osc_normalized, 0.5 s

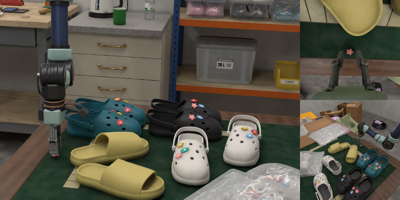R 93 -363 39, 0 -1 -100, 9 -100 1, 34. Camera 572 -1741 705, -13 94 -33, 99 14 3

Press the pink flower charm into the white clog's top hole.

[-0.006, 0.001, -0.104, 0.014, -0.004, -0.094, 0.29]
